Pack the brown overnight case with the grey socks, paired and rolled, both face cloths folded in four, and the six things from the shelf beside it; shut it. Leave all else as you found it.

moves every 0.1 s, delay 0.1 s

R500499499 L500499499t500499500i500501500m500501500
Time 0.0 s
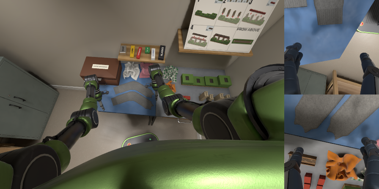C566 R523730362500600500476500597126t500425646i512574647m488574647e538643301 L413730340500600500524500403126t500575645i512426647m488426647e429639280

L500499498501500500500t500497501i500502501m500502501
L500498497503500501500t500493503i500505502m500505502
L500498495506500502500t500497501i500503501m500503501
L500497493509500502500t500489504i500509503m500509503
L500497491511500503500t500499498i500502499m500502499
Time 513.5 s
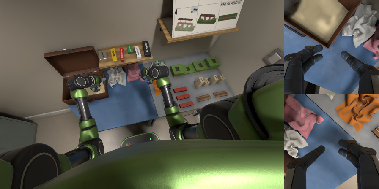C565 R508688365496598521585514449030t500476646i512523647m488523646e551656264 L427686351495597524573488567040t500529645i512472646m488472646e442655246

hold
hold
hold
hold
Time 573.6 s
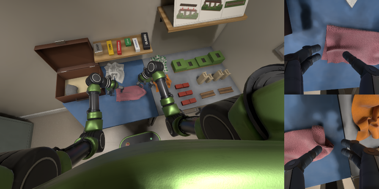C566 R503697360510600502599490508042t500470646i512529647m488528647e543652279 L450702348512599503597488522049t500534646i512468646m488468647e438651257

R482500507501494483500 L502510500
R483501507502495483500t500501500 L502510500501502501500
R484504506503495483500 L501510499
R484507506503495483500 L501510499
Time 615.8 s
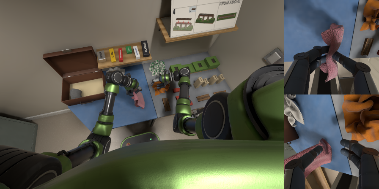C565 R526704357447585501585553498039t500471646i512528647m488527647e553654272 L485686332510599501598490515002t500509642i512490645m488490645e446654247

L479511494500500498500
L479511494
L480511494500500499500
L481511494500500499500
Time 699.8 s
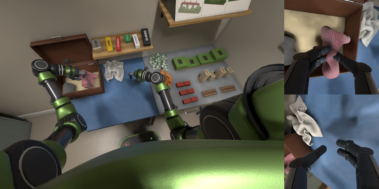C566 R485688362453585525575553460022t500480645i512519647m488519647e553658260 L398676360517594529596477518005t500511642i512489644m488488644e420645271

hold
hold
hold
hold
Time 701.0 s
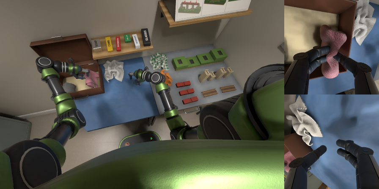C566 R485688362453585525575553460022t500480645i512519647m488519647e553658259 L404678363528594521593468519005t500511642i512490644m488488644e419642275

L497523504494501490500
L495526501495501492500m500517493
L493524498496500494500i500516493
L490521497497500496500
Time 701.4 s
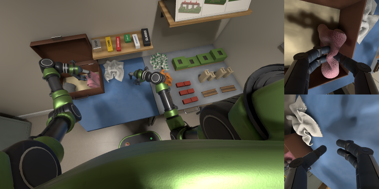C566 R486688362453585525575553460022t500480645i512519647m488519647e553658259 L403685365539591514589459520005t500511642i512490644m488488644e414637281

L488518496498500497500
L488515496498500498500t500479489
L490511496498500498500
L494506497
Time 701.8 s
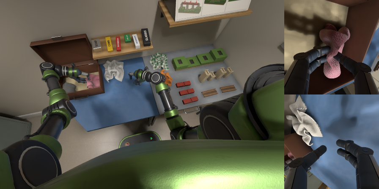C566 R486688362453585525575553460022t500480645i512519647m488519647e553658259 L399692364542590511587456522005t500511642i512490644m488488645e410633284

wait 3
L501499499
hold
L499500499
L496501498500500501500
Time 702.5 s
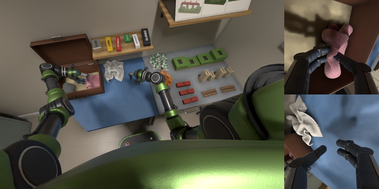C566 R486688362453585525575553460022t500480645i512519647m488519647e553658259 L398693363543590510587456522005t500511643i512490644m488488645e408631285

L491502496500500502500
L487504495500500503500
L483506495500500503500i500516493
L481507495499500504500
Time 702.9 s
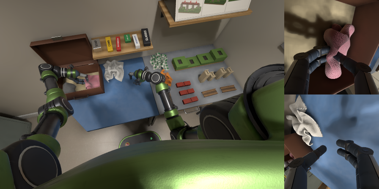C566 R486688362453585525575553460022t500480645i512519647m488519647e553658259 L395694363541590510588457522005t500511643i512490644m488488645e407630285

L480508494499500505500
L481508494499500505500
L484507494499500505500
L487505495499500504500m500518492
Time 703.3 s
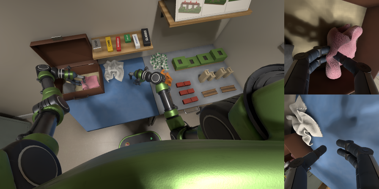C566 R486688362453585525575553460022t500480645i512519647m488519647e554658259 L388697361537592509590462522005t500511642i512490644m488488645e403627287

L492503497499500503500
L496501498
hold
hold
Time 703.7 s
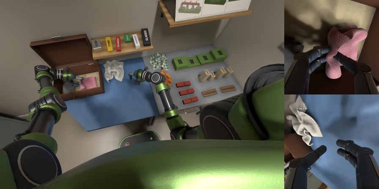C566 R486688362453585525575553460022t500480645i512519647m488519647e554658259 L385699360533594508591466523005t500511642i512490645m488488645e402625288

hold
hold
hold
L502498499
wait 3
L502501499500500502500
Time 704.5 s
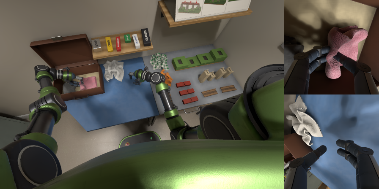C566 R486688362453585525575553460022t500480645i512519647m488519647e553658259 L385699360533594508591466523005t500511642i512490645m488488645e402625287

L503505499499500504500
L505507500499499505500
L505507501499499506500
L506506501499500506500
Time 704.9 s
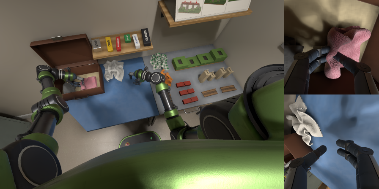C566 R486688362453585525575553460022t500480645i512519647m488519647e554658259 L385701360529595507592470524005t500510642i512490645m488488645e403627287

L507506501499500507500i500517492
L508506501498500507500
L509505501498500507500
L508504501499500505500
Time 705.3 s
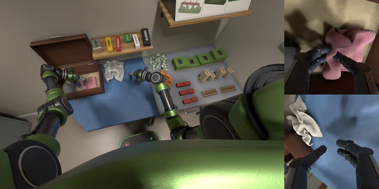C566 R486688362453585525575553460022t500480645i512519647m488519647e553658259 L387703361522597506594478524004t500510642i512490645m488488645e407630286

hold
hold
L501501499
hold
hold
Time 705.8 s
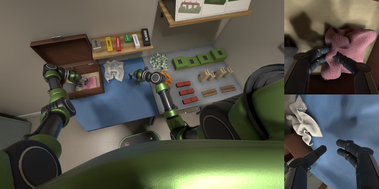C566 R485688362453585525575553460022t500480645i512519647m488519647e553658260 L388704361518598505595481524004t500510642i512490645m488488645e409632285

L500501499t500482491i500515493m500517493
Lt500493497i500506497m500508497
L499501499t500505502i500496501m500497501
L498502498t500510503i500491502m500493501
Lt500513503i500489501m500491501
L498501498t500512503i500491501m500492501
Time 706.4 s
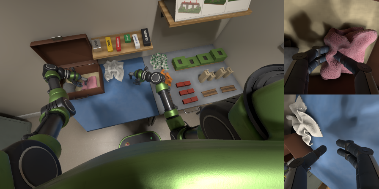C566 R485688362453585525575553460022t500480645i512519647m488519647e553658260 L387704361518598505595481524012t500514643i512486646m488485646e409632286

L498500498t500513502i500490501m500494501
Lt500511501i500495500m500496500
L498500498t500510500i500497500m500497500
L498500499t500509500i500497500m500496500
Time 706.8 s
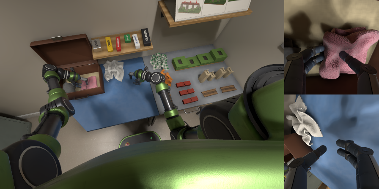C566 R486688362453585525575553460022t500480645i512519647m488519647e553658259 L387705361518598505595481524035t500528646i512475647m488477647e408631285

L498499499m500496500
L498499499
Li500501500m500502500
Lt500493499i500506499m500507499
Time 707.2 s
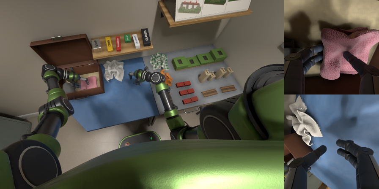C566 R486688362453585525575553460022t500480645i512519647m488519647e553658259 L386705361518598505595481524046t500535646i512472647m488473647e408630286

Lt500485496i500511497m500512497
Lt500478493i500515495m500515495
Lt500484496i500511497m500511497
Lt500494500i500505500m500505500
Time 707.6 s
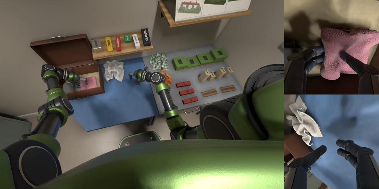C566 R486688362453585525575553460022t500480645i512519647m488519647e553658259 L385705361518598505595481524024t500523643i512482644m488483644e407630286

Lt500501503i500500502m500500502
Lt500503502
Li500500501m500500501
Lt500502501i500500501
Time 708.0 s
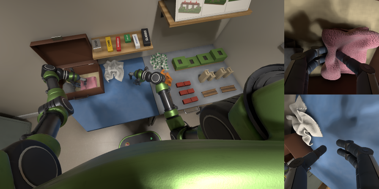C566 R486688362453585525575553460022t500480645i512519647m488519647e553658259 L385705361518598505595481524017t500519643i512485645m488486645e407630286

Lt500502501m500500501
L501496499500500501500t500503502i500499501m500499501
L501489498501500502500
L501480498502500503500
L502472497503500504500
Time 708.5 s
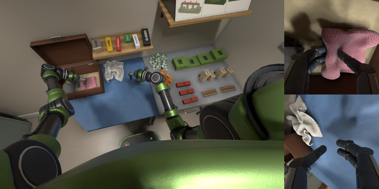C566 R486688362453585525575553460022t500480645i512519647m488519647e554658259 L385703361517598506595482524020t500522645i512484646m488485646e408631285

L503465497505500504500m500499500
L505461496507499505500t500502500i500495500m500495500
L507459495509498504500t500504500i500491500m500490500
L509461493509498504500t500505500i500490500m500489500
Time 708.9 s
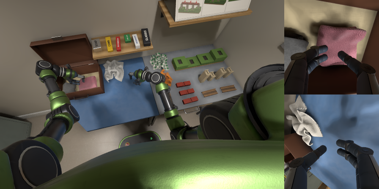C566 R486688362453585525575553460022t500480645i512519647m488519647e553658259 L386692360512599512596486524024t500523645i512482646m488483646e412637280

L510465493509498503500t500503500i500494500m500492500
L510472494507498503500i500497500m500496500
L508480496505499502500
hold
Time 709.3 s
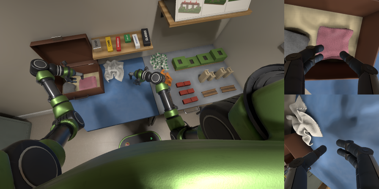C566 R486688362453585525575553460022t500480645i512519647m488519647e553658260 L389680358507597522596487525036t500527646i512474646m488474646e417643273

hold
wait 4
L500499499
hold
hold
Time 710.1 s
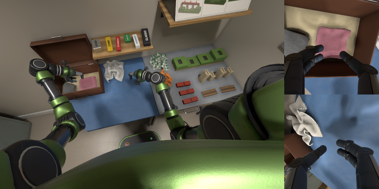C566 R486688362453585525575553460022t500480645i512519647m488519647e553658260 L389679358507597523596487525036t500527646i512474646m488474646e418644272

R493500503500501500500 L502497498
R485502507 L504495497501499500500t500501500i500499500m500499500
R475503513500502500500 L507492494502499500500
R468505517500502501500 L510490492503500500500t500502500i500498500
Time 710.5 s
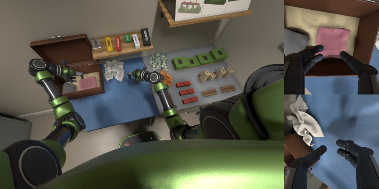C566 R482688364454585525575553460022t500480645i512519647m488519647e553658261 L390678358507597524596487525037t500527646i512474646m488474646e418644272

R464507519500502501500 L514489489503500500500t500501500i500499500
R463509520500502501500 L519490486503500500500t500501500i500499500m500499500
R465510519501503501500 L522493484503500499500t500501500i500499500
R469511517 L525495482t500502500i500498500m500498500
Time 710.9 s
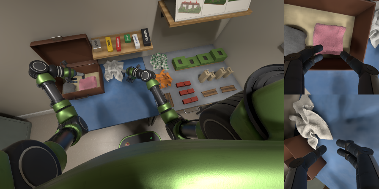C566 R470691370453585526573553458022t500480645i512519647m488519647e549657269 L395675354506596527596487525039t500529646i512473646m488473646e422647267

R472513516 L530497480
R475515515 L535498478m500498500
R478516514 L540499475501501499500
R481517512 L543500474t500501500i500499500
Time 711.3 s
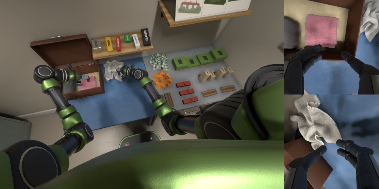C566 R460696376454584528572554457022t500480645i512519647m488519647e543655277 L405674348507596529596486524042t500530646i512471647m488471646e428651260

R485515509 L543500474500501499500
R490514506 L542502476498501498500
R494511504 L540506478496503498500
R496510502 L539512480495504498500
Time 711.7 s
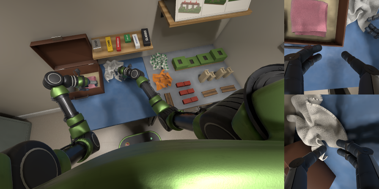C566 R455701379453584528572554457022t500480645i512519647m488519647e539654283 L419674339509596528596484523044t500531646i512470647m488470646e436655250

R497508502 L536517482494504498500
R498506501 L533521484495504498500
R499504500 L527520487495503498500
R500503499 L521516490497503499500
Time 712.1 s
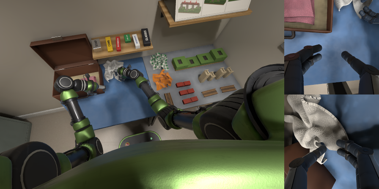C566 R454704380453584528572554457022t500480645i512519647m488519647e538653284 L432680334512597522597484520044t500531646i512470647m488470646e441657244

L513510494
L507504497499501500500
hold
hold
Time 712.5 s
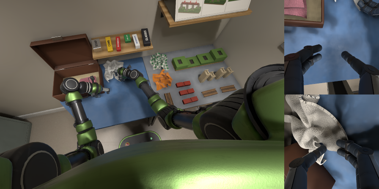C566 R454705380453584528572554457022t500480645i512519647m488519647e537653285 L436684332513597519597484518044t500531646i512470647m488470646e443657241

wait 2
R501500499
R501501499
R501503499
hold
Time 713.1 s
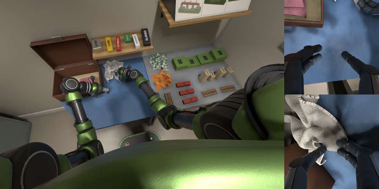C566 R454705380453584528572554457022t500480645i512519647m488519647e538653285 L436684332513597519597484518044t500531646i512470647m488470646e443657241

R501502499
hold
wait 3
R504500497i500502501
R508500493i500503501m500502500
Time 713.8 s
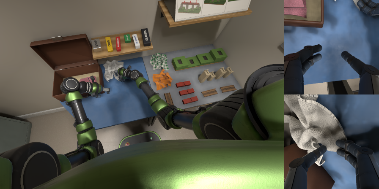C566 R454706380453584528572554457021t500480645i512518646m488518646e537653285 L436684332513597519597484518044t500531646i512470647m488470646e443657241

R514500489
R518500485500499500500t500499500i500504501m500503500
R522500482499498500500i500505501
R524500481499498499500t500498500i500506501m500504501
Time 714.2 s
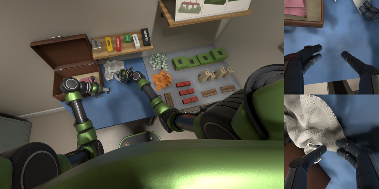C566 R458706377453584527573554457021t500480645i512518646m488518646e540654281 L436684332513597519597484518044t500531646i512470647m488470646e443657241

R525500480499497499500t500499500i500506501m500504501
R525500479499497499500t500498500i500508501m500506501
R525500479499497498500
R525500479499496498500t500498500i500508501m500506501
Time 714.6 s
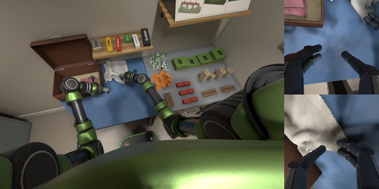C566 R466706370454585525574553459025t500478645i512520646m488520646e545656274 L436684332513597519597484518044t500531646i512470647m488470646e443657242

R524501480499496497500i500508501m500506501
R522501481499496497500i500508501m500506501
R518501484499497498500
R515501487499498499500i500507502
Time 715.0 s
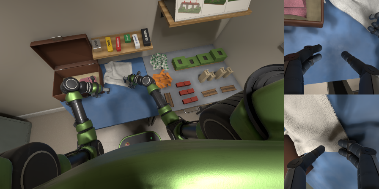C566 R474706364455587522578550462029t500476645i512523646m488523646e549657268 L436684332513597519597484518044t500531646i512470647m488470646e443657242

R509501492499498499500
R505501495
hold
Rm500504501
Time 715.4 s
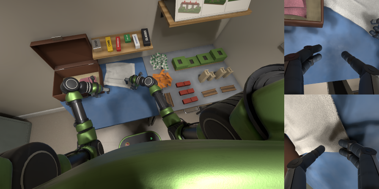C566 R477706362456587521579549463030t500476645i512524646m488524646e551657265 L436684332513597519597484518044t500531646i512470647m488470646e442657242

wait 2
R503501495499499499500t500499500i500507502
R507502491498498497500t500498500i500508502m500505501
R510502486498496495500t500498500 L500500499
R513502482497495494500t500497500i500510501m500507501
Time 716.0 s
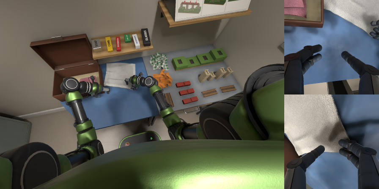C566 R478706360457588519581547464032t500475645i512524647m488524646e551657264 L436684332513597519597484518044t500531646i512470647m488470646e443657242

R515502478497494493500
R517502475496493492500t500497500i500512501m500508501
R517503474496493490500
R517503473496493490500t500498500i500511501m500508501
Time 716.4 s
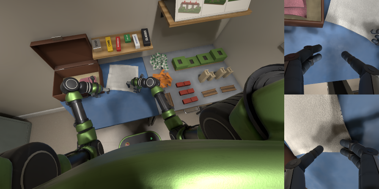C566 R483706353464592513587539468038t500472645i512527646m488527647e553658261 L436684332513597519597484518044t500531646i512470647m488470646e443657242

R516504472496493489500
R516504472496492489500t500498500i500510501m500508501
R514504473496493490500
R513504475497493491500t500498500
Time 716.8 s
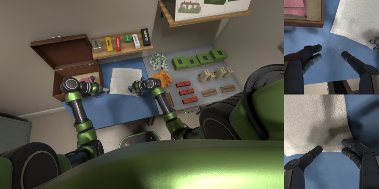C566 R489706344475597507593526475044t500470645i512531646m488531647e554658257 L436684332513597519597484518044t500531646i512470647m488470646e443657242

R511504479497495492500
R509504483498496494500i500506501
R506503489i500505501
R504503493499498498500i500504501m500503500
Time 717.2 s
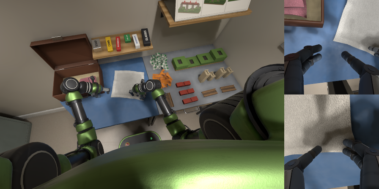C566 R492707338484599504597517480047t500469645i512533647m488532647e556657255 L436684332513597519597484518044t500531646i512470647m488470646e442657242

Ri500503501
R501502498
Ri500502501m500502501
hold
Ri500501501m500501501 L503501500
L507505503499502501500
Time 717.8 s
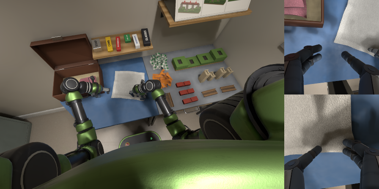C566 R493707337485599503597515481047t500469645i512533647m488532647e556657254 L436684332513597519597484518044t500531646i512470647m488470646e442657242

R501503498499500499500i500500501m500500501 L512511506497504503500
L517517509495507505500
R500503499499500498500i500500501m500501500 L521522511494508506500
R500503499499500498500i500500501m500501500 L524525512494510506500
